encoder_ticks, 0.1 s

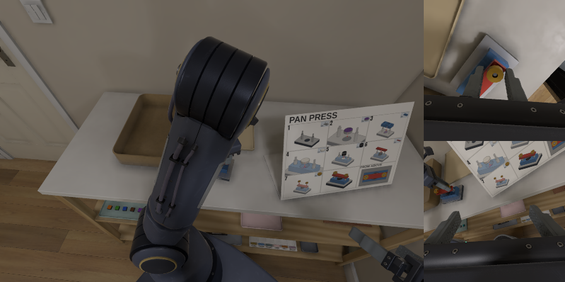R joints 7 -29 2 140 33 43 131, 306 -150 255, 52 56 -64, 42 -82 -38, 110. L joints -47 35 -68 116 19 45 119, 388 266 90, -1 0 -100, -54 -84 0, 34. Torso joints 497. Base. Head 38 51. Camera 31 47 686, 50 39 -78, 62 -79 0
2132,1721,2068,3636,2429,2532,3542,110,1519,2452,1276,3368,2262,2558,3404,34,497,0,0,2048,2481,2626

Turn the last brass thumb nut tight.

2132,1721,2067,3636,2429,2532,3541,110,1487,2503,1213,3372,2348,2576,3598,34,497,0,0,2048,2479,2626
